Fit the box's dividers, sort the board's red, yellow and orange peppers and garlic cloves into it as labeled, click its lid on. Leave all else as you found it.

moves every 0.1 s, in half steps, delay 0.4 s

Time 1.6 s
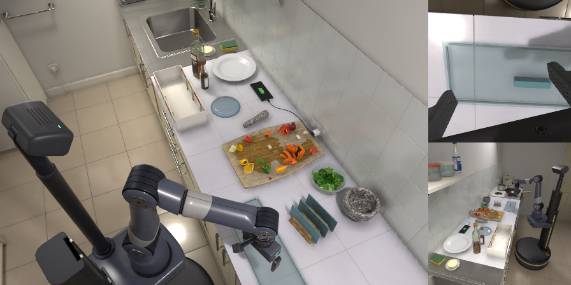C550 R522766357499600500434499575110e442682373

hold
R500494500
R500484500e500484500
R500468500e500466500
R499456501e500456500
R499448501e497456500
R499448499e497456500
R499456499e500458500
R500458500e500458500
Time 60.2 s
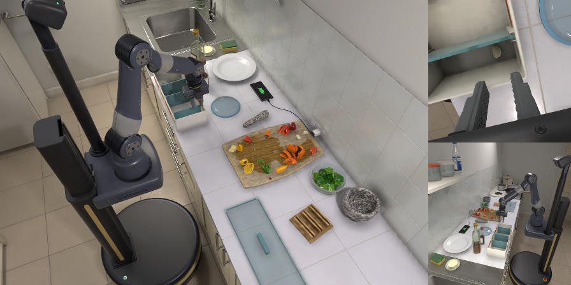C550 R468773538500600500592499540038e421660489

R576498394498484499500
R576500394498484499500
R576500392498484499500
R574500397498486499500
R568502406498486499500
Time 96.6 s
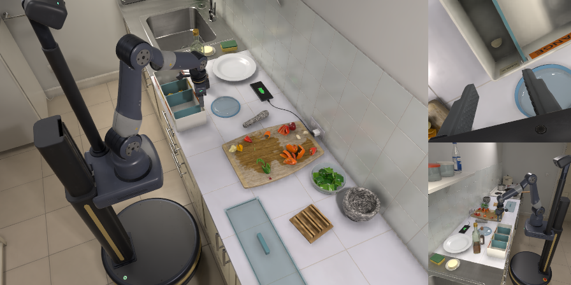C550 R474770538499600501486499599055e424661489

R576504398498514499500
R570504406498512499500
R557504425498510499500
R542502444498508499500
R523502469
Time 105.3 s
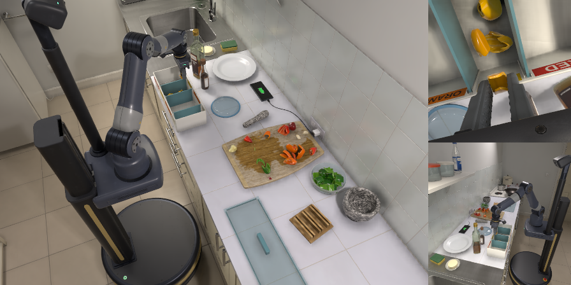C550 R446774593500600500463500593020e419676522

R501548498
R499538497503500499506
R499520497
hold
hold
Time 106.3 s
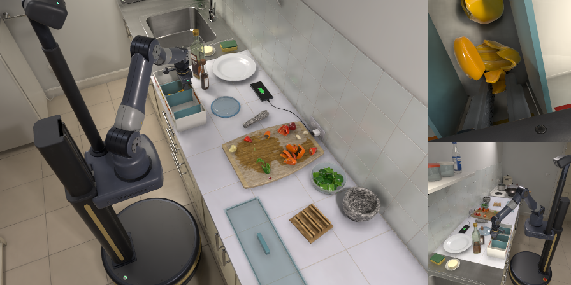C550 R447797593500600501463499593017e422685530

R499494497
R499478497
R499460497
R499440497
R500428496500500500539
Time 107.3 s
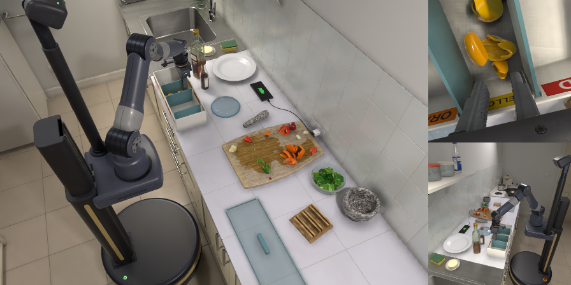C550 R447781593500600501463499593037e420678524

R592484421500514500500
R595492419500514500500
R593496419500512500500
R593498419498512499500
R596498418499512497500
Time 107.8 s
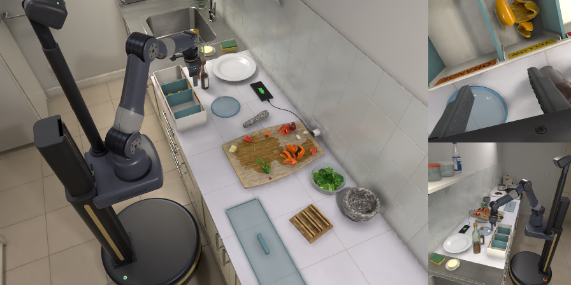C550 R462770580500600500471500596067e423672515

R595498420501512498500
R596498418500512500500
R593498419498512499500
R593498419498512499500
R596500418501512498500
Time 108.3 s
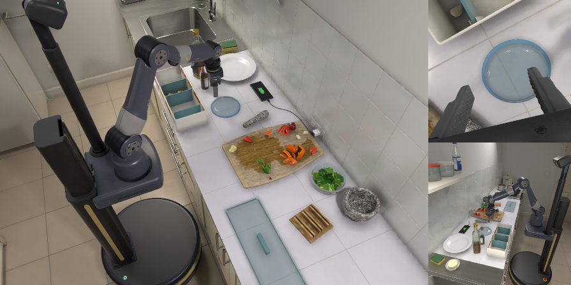C550 R488769558500600500482500598067e434671505

R592500421501512498500
R595500420498512499500
R592502421498512499500
R585504426500512500500
R572504436501512498500
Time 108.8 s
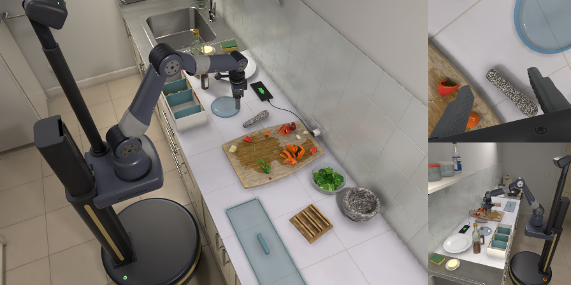C550 R517769534500600501494499600067e449676495

R554502452499508497500
R536500468499506497500
R516500483
R505498493500500500500
R498498499
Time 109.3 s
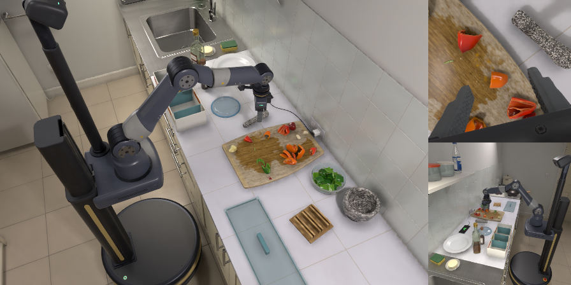C550 R538771516500600500505500600067e462685489

hold
hold
hold
R497500501
R495500502
hold
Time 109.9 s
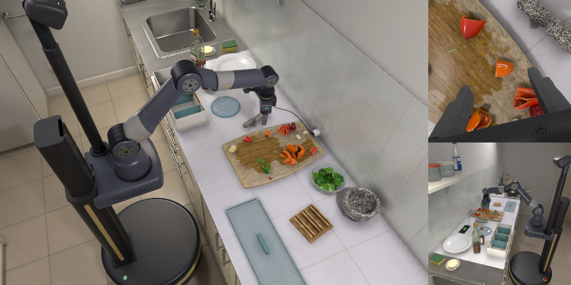C550 R541771514500600500506500600067e463686488

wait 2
R503504499500486500496
R508512497500470500500
R512524497500452500496
R515530496500436500496
R517534497500426500496
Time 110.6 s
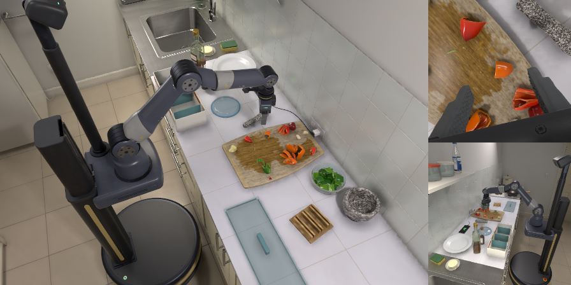C550 R540771515500600500505500600067e463686488

R517538497498422499496
R515538496499424497496
R512538497501434498497
R510548498500458500500
R507556499
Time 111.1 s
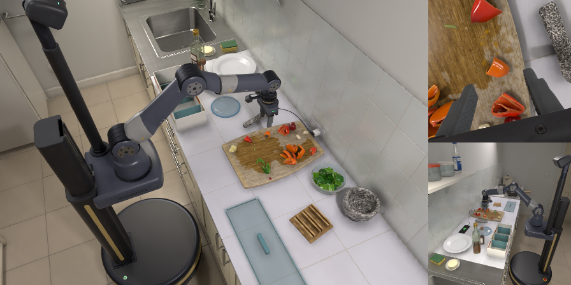C550 R544779514500600500452500588055e468693489

R503552499
R499542497
R498534499
R498528499500500500496
R498514499
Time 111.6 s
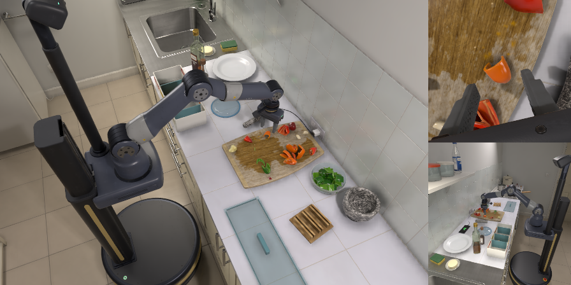C550 R547791514500600500421500562052e472699490

R498504499501500498496
R498498499501500498496
R498498499500500500496
R499498497500500500496
R499498497500500500496
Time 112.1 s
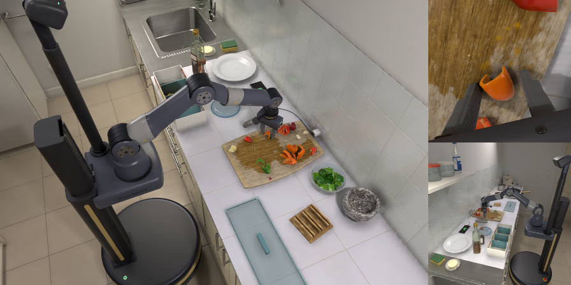C550 R547800514500600500421500562048e474703491

R498498499500500500496
R498498499500500500496
R498498499500500500496
R499498497500500500496
R498498499500500500496
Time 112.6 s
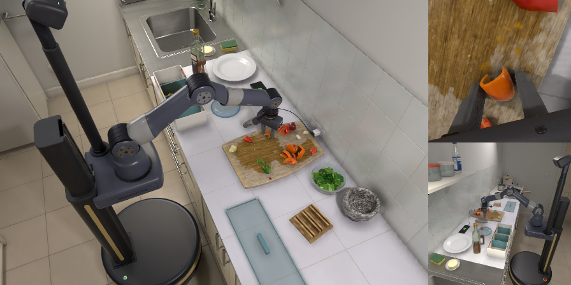C550 R547800514500600500421500562038e474703491

R498498499500500500496
hold
R499498497500500500496
R499500497500500500496
hold
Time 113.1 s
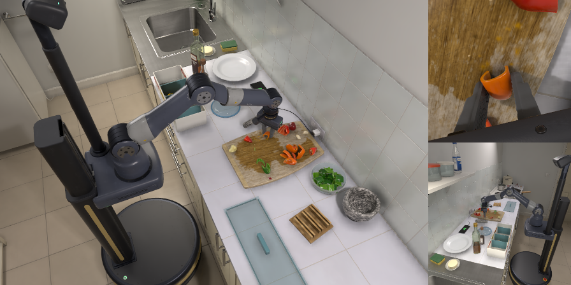C550 R547800514500600500421500562029e474703491

R498500499500500500496
R498496499
R498482499
R498464499501500498506
R498446499
R498434499
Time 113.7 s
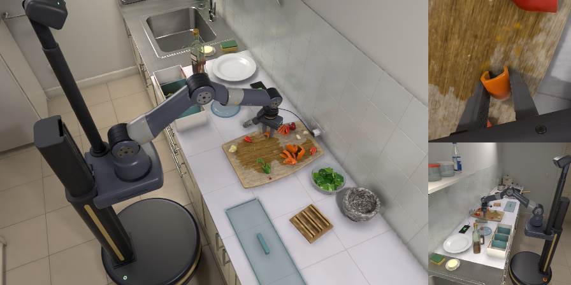C550 R547800514500600500421500562026e474703491

R499426497
R499424497
R496436498
R496454498
R498474499
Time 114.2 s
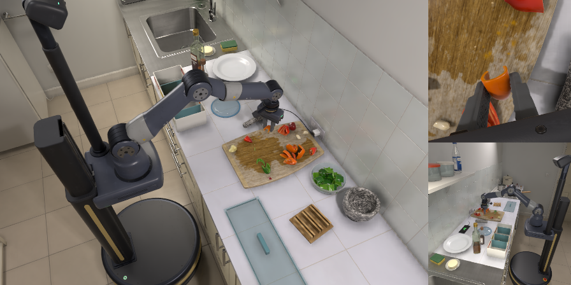C550 R547785514501600500421500562026e471696490

hold
hold
hold
hold
R481498504500502500500
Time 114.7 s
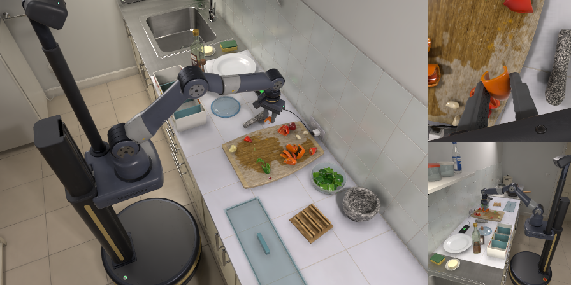C550 R547775514500600500421500562026e468693489

R460496515500506500500
R436494526500510500500
R415494534502512501500
R396492541502512501500
R386490546500512500500
R382492548499514502500
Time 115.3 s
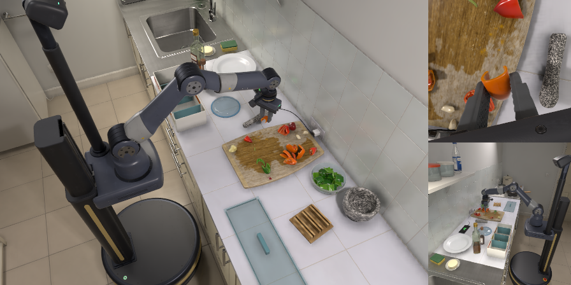C550 R542775516501600500423501564026e466690489

R383492547501514503500
R386492546502514501500
R386492546502514501500
R383492547499514502500
R383492547499516502500
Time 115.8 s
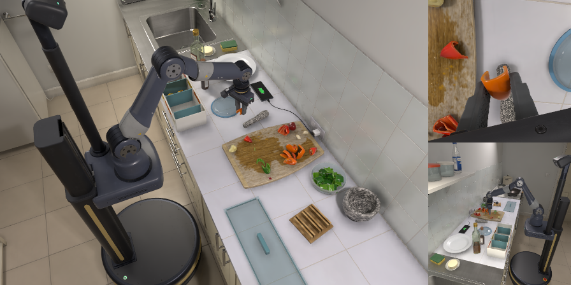C550 R510773530500600500433500574026e445672493

R388492546502516501500
R388492546502514501500
R388494546501514503500
R385496547501514503500
R385498547501514503500
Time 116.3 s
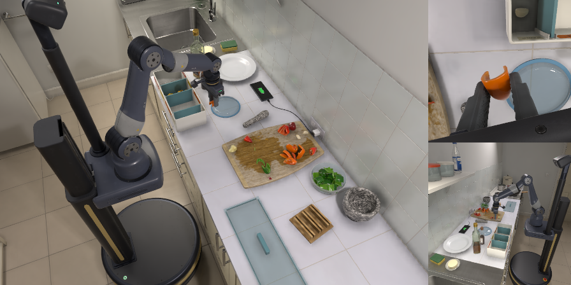C550 R482771542501600500443501582026e430665494

R387502548502516501500
R398512542502516501500
R409526536501514503500
R441552524501510503500
R469574515
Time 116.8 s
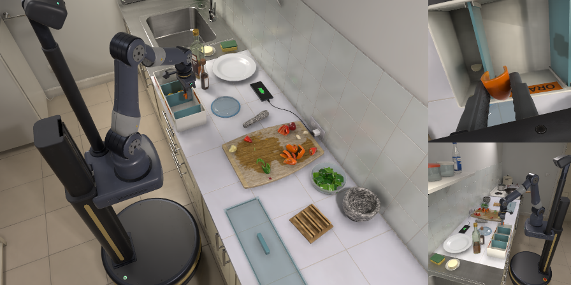C550 R451770555500600500455500589026e416661496

R487584505
R494586499
R495574496
R495562496
R496548498
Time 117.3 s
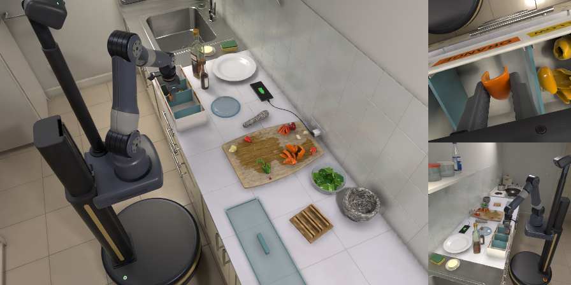C550 R434783562500600500463500593026e412663504

R497538497
R499520497
hold
hold
R501500498500500500511
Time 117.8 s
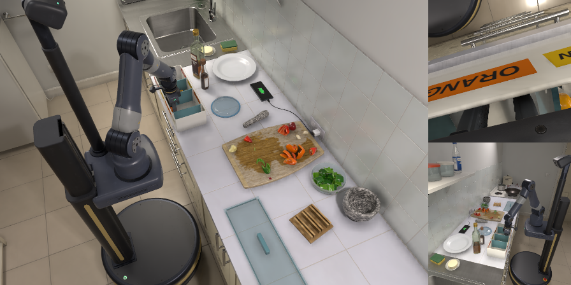C550 R433801562500600500463500593026e416671516

hold
hold
hold
R499488497
R499470497
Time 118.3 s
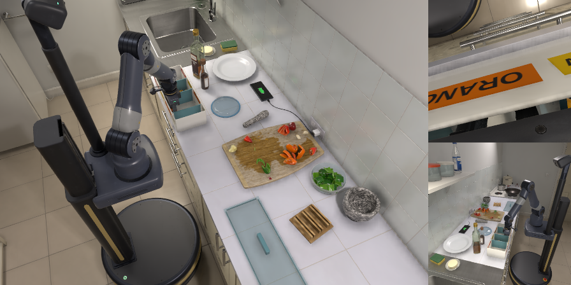C550 R432803562500600500463500593031e416672518

R499450497
R499434497
R501420498
R502406496
R517406492500502500540
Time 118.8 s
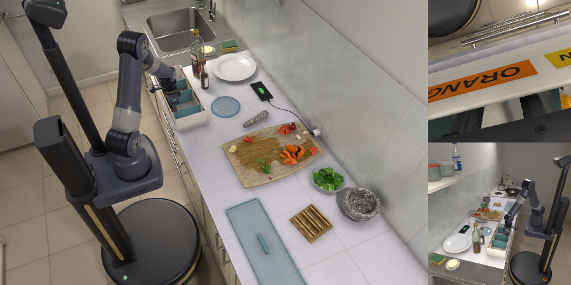C550 R432799562500600500463500593037e415671516

R540426485498506499540
R570448476499508497540
R598468467499510497540
R614482461499512497537
R622490458500514496500
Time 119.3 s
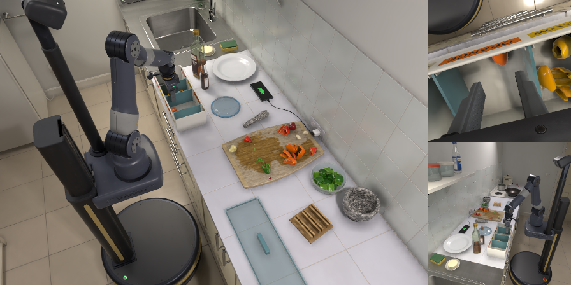C550 R435776561500600501464500593043e411662502

R618494461500512496500
R619496459500512496500
R619500459500512496500
R621500460500512496500
R620500461500512496500
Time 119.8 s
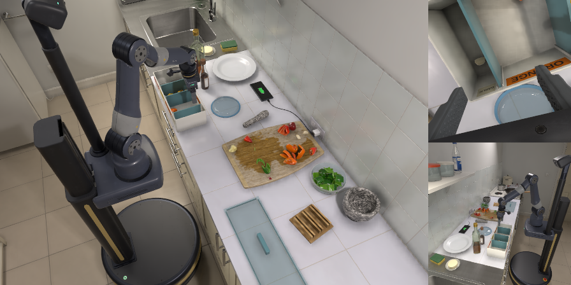C550 R463770552502600500474501597088e418661496

R618500461500510496500
R619500459500510496500
R616500460502512496500
R616500460502512496500
R618500461500512496500
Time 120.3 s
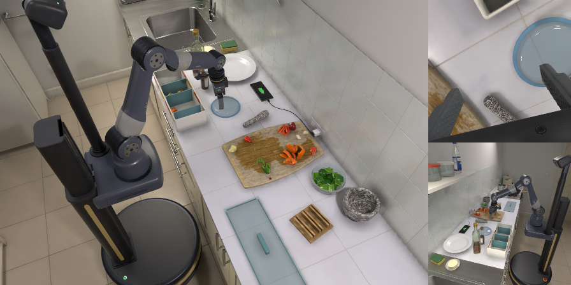C550 R495769542505600500485501599094e433666496

R620500461500512496500
R618502461500512496500
R611502462502510496500
R599504465502510496500
R580504472500510496500
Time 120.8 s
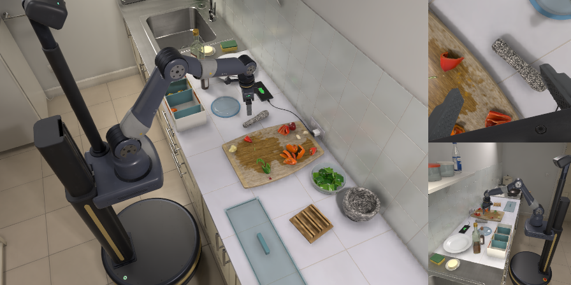C550 R531770530507600500497501600094e455680495

R555502480500506496500
R533500489
R513500495
hold
hold
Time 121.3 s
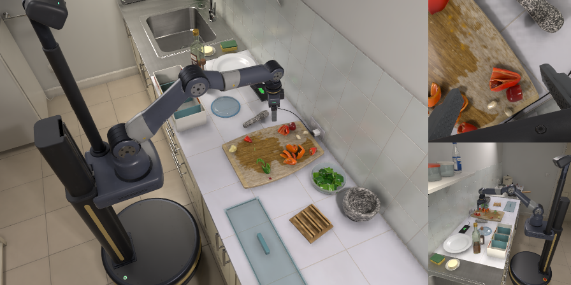C550 R554771522510600499505500600094e469696493

R505508498501506498496
R513518499501514498500
R522534499499520497496
R529544500500526496496
R530550500500528496496
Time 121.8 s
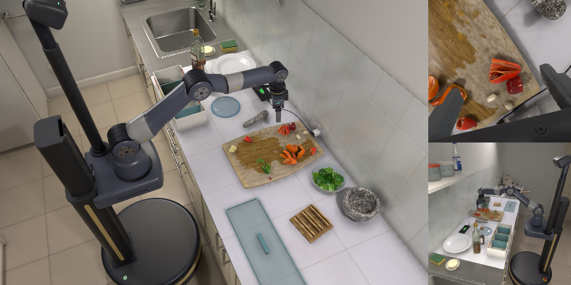C550 R557772522511599499506500600094e471700493

R529552500500526496496
R521558498501516498496
R514560498501506498496
R508548497
R505538498
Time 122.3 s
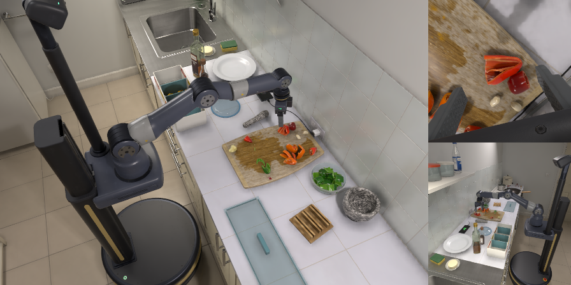C550 R564783522513599496527500596082e477711495

R503532497
R503528497
R501514498
hold
hold
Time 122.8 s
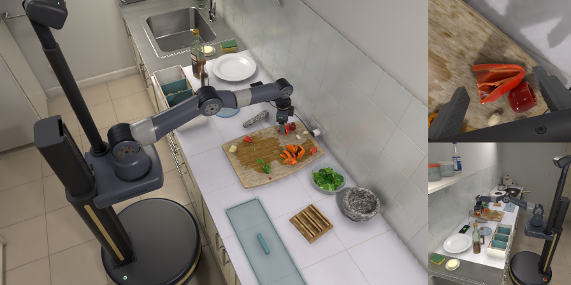C550 R567797521513599496532500595078e480723496

R498498499500500500496
hold
R496498498500500500496
R496498498500500500496
R499498497500500500496
R499498497500500500496
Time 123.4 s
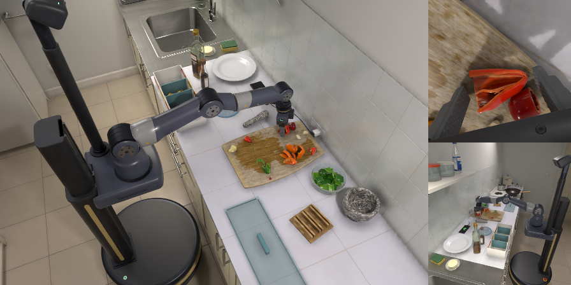C550 R568799521514599496532500595074e481726496

R499498497500500500496
R498498499500500500496
R498498499500500500496
R498498499500500500496
hold
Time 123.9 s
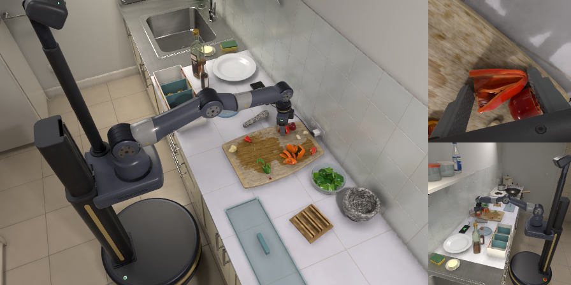C550 R568799521513599496532500595066e481726496

R498502499500500500496
hold
R498502499500500500496
hold
R498504499500500500496
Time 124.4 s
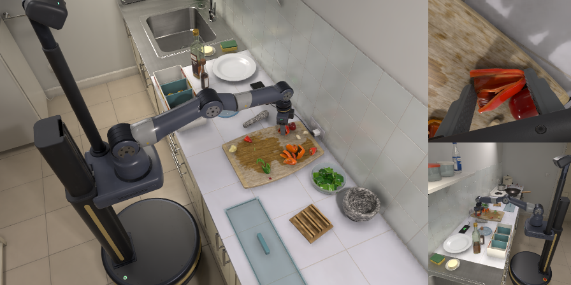C550 R568799521513599495532500595059e481726496

hold
hold
R498504499500500500496
hold
hold
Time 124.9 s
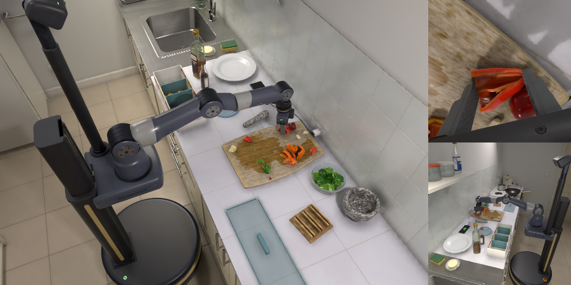C550 R568799521514599495532500595055e481726496

hold
R497504501500500500506
hold
R497506501499500502506
hold
R497506501500498500506
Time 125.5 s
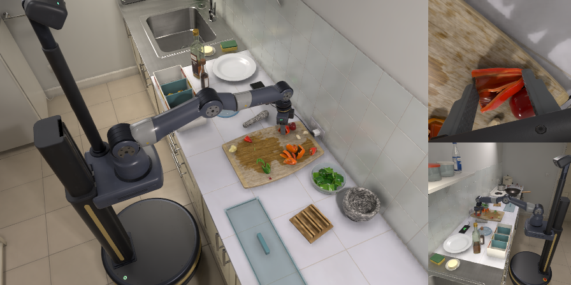C550 R568799521514599496532500595054e481726496

hold
hold
R497506501501500503506
hold
R497508501500500500506
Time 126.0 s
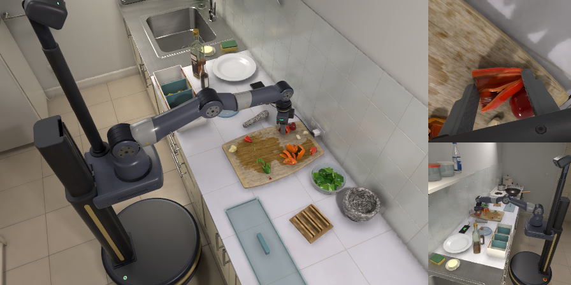C550 R568798521514599496532500595052e481726496

R497504501
R497490501500500500506
R495472502
R491452500499500502506
R488440501500500500506
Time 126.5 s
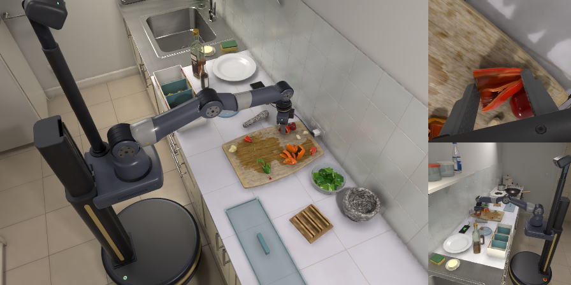C550 R568798521514599496532499595051e481725496

R491458500500500500506
R495486498500500500506
R499500497500500500506
R499498497500500500506
R498498499500500500506
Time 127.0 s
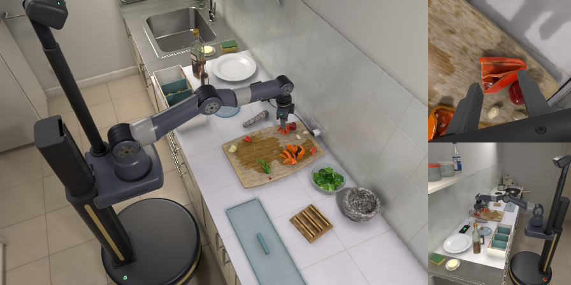C550 R567788522514599496531499595040e479719496

R498500499500500500506
R498498499500500500506
R497498497500500500506
R497498497500500500506
R498498499500500500506
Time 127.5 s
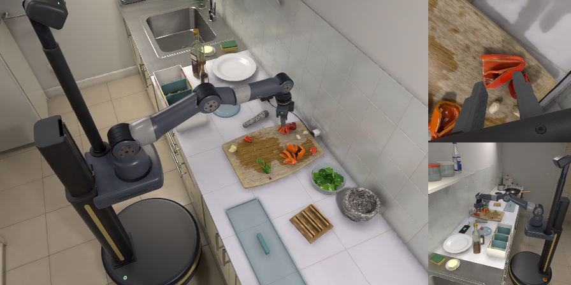C550 R566788522513599496531500595031e479719496

R498500499500500500506
R498498499500500500506
R499496497500500500506
R494492499500500500540
R484476502500500500540
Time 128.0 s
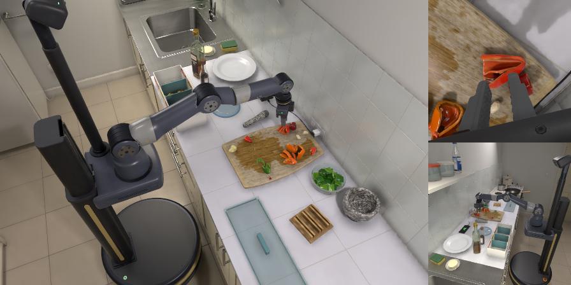C550 R566788522513599496531500595023e479719496

R475456507500500500540
R470444509501500498540
R468444508500500500540
R471450507500500500540
R478464505500500500537
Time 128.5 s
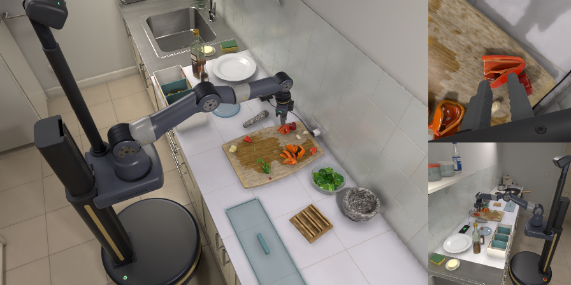C550 R565786522513599495531500595025e478716496

R488480501
hold
hold
hold
hold
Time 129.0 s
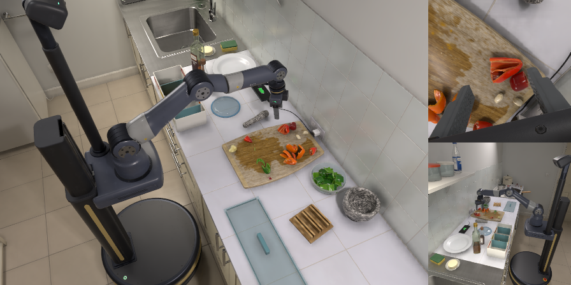C550 R558773524514599495531500595070e472702496

hold
R508512497502502501496
R519530496503506499500
R531552494505510498496
R535564496505512498500
R528570495503510499496
